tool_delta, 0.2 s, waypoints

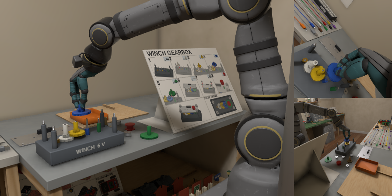R -183 164 713, 0 100 0, -72 0 70, 5, tips 13 32 105, 20 49 106, 5 49 105. Base. Camera 290, 0 20 98, 100 1 0

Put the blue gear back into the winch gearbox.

R493486504500500509495t501508497i499496499m500497498 B500500500
